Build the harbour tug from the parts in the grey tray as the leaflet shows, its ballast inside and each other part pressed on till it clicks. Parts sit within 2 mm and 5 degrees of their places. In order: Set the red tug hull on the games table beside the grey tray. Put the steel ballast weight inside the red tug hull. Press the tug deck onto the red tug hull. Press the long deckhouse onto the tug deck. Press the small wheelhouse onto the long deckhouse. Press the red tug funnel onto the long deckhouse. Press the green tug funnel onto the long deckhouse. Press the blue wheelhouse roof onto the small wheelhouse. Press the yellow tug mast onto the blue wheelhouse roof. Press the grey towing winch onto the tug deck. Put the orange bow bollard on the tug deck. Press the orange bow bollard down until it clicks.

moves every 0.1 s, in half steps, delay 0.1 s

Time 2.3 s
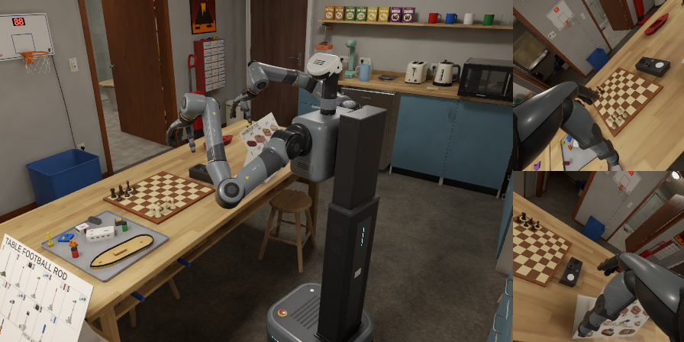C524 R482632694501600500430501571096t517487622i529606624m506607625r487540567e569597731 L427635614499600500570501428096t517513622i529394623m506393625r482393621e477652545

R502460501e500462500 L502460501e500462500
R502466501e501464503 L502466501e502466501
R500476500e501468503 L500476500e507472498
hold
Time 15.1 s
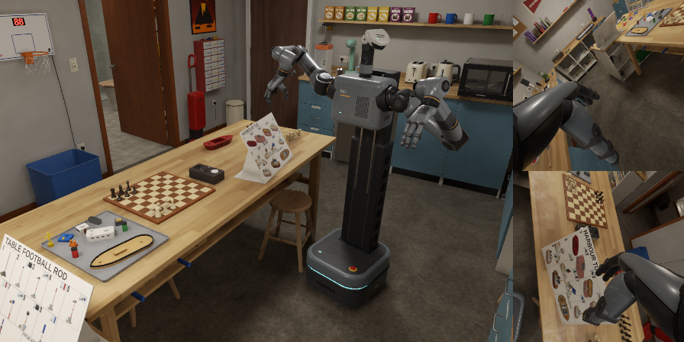C524 R529628761528593525406531489070t517504623i527590625m506590624r487540567e562581837 L650626603500600499570501571096t517513622i529394623m506393625r482393621e718644656

hold
hold
hold
R479500509502502505500
R457500517506506511500
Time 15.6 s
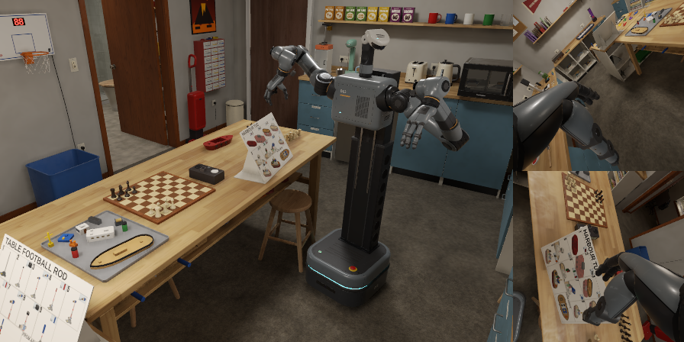C524 R527628761526593526405530490070t517504623i528590625m506590624r487540567e563580837 L650626603500600499570501571096t517513622i529394623m506393625r482393621e718644656

R436498526507510514500
R418498532508512518500
R407498539509512521500
R405498540511512522500
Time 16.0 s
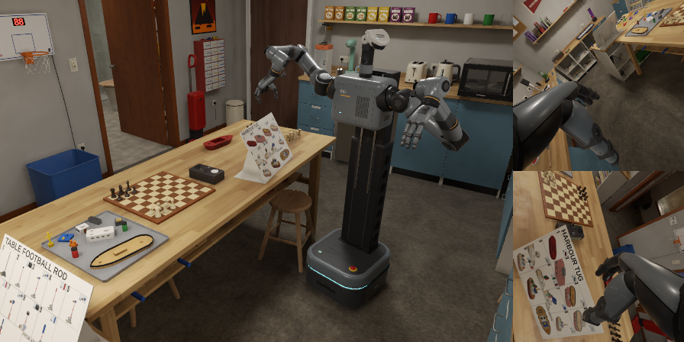C524 R510628768517594530402518500070t517504623i528590625m506590624r487540567e562579836 L650626603500600499570501571096t517513622i529394623m506393625r482393621e718645656

R404500542510514523500
R405506544508514523500e487504495
R409516550505514521500
R414524554503514520500
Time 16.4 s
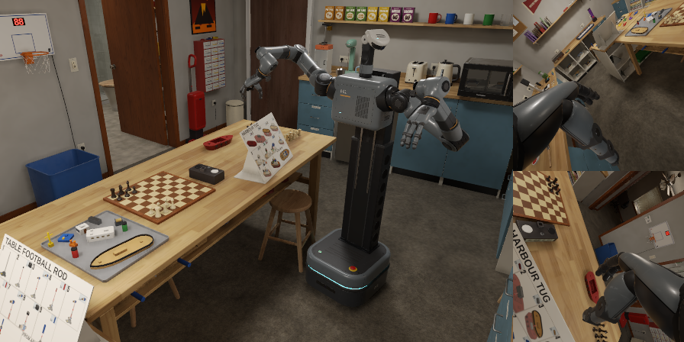C524 R489629778506594534401503511070t517504623i528590625m506590624r487540567e559579835 L650626603500600499570501571096t517513622i529394623m506393625r482393621e718645656

R422536562499514519500
R429544564496514516500t500504500i500498500m500497500
R436550569495516513500t500506500i499492500m500495500
R440558571493516512500i499490500m500495500
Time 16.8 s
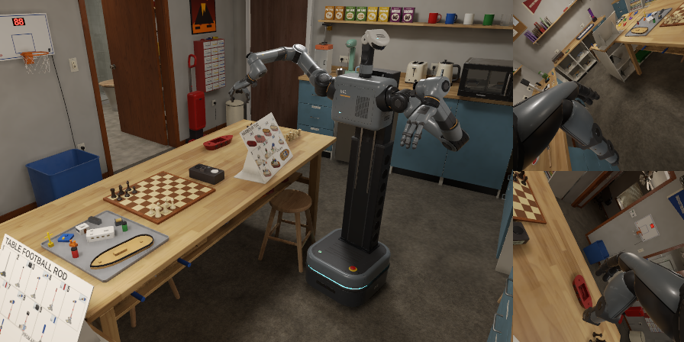C524 R473638792500595532403492523064t517507623i527587625m506587624r487540567e559579834 L650626603500600499570501571096t517513622i529394623m506393625r482393621e718645656

R446562571490514509500t500505500i500496500m500495500e497508503
R452566571488514508500t500505500i500497500m500495500
R457568571489514506500i500498500m500498500r500500499
R461570573490516504500t501517498i499489499m500492499r500500498
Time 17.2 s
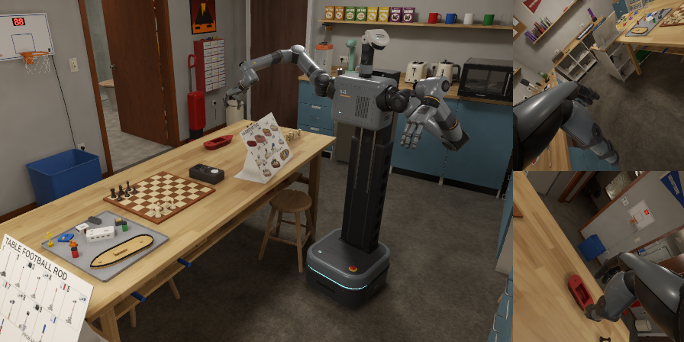C524 R462653808499597525407490534052t517513623i527581625m506582624r487540567e557580834 L650626603500600499570501571096t517513622i529394623m506393625r482393621e718645656

R461572571488516504500t500504500i500498500m500498500r500500499
R463574571486514503500t500497500i500502500r500500501
R463574571486514503500t499492501
R465572572488514504500
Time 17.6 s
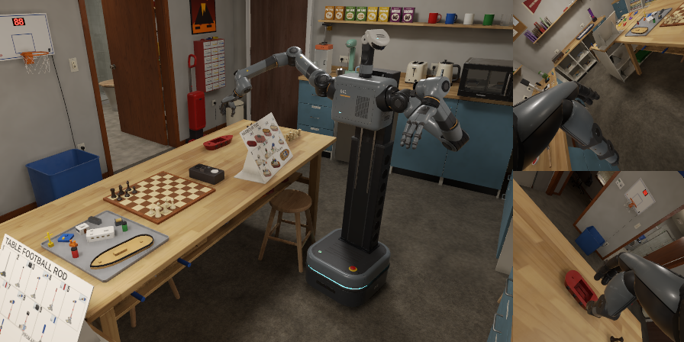C524 R454669823500599516411492546048t517515623i526579625m506579624r487540567e551583832 L650626603500600499570501571096t517513622i529394623m506393625r482393621e718645656

R465572572488514504500
R463574571487516501500
R464574570487516501500
R465574568488514502500
